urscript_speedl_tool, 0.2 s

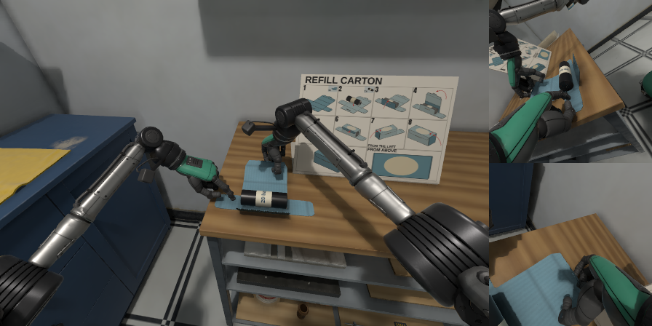R 74 400 492, 5 98 -18, -25 18 95, 25, tips 16 19 106, 16 75 107, 6 44 75, -10 40 66, -21 39 60. L -108 427 403, 9 100 1, -99 9 -5, 0, tips 33 -78 95, 29 -113 120, 6 -41 64, -10 -38 59, -22 -37 55. Base. Camera 428, -1 61 79, 100 2 0

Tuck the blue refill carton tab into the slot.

speedl(in_tool([-0.015, 0.048, 0.025, 0.04, -0.02, 0.00]), a=5) # right
rq_move(188) # right
set_thumb([0.000, 0.000, 0.000]) # right
set_index([0.000, 0.000, 0.000]) # right
set_middle([0.000, 0.000, 0.000]) # right
set_ring([0.000, 0.000, 0.000]) # right
set_little([0.000, 0.000, 0.000]) # right
speedl(in_tool([0.000, 0.000, 0.000, 0.00, 0.00, 0.00]), a=5) # left
rq_move(255) # left
set_thumb([0.000, 0.000, 0.000]) # left
set_index([-0.001, 0.010, 0.007]) # left
set_middle([0.000, 0.000, 0.000]) # left
set_ring([0.000, 0.000, 0.000]) # left
set_little([0.000, 0.000, 0.000]) # left
set_base([0.000, 0.000, 0.00])
